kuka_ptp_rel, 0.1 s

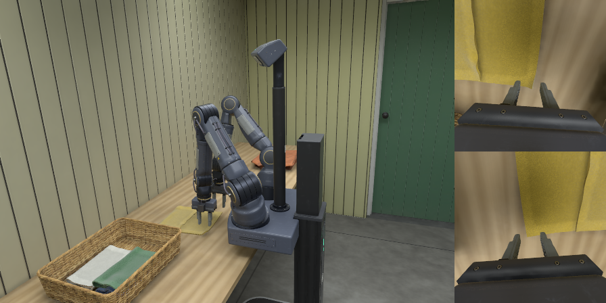R joints -10 42 -1 131 -70 21 -15, 335 -140 859, 6 0 -100, 100 6 6, 41. L joints -42 50 -19 127 -23 12 -35, 323 61 858, 5 0 -100, -100 -6 -5, 41. Torso joints 570. Base. Camera -350 1312 1612, 38 -88 -28, -92 -38 -5

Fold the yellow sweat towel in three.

R: PTP_REL {A1 -0.43, A2 0.57, A3 -0.62, A4 -0.06, A5 -0.84, A6 -0.56, A7 0.93}
L: PTP_REL {A1 0.06, A2 0.55, A3 -0.13, A4 0.01, A5 -0.05, A6 -0.59, A7 0.06}
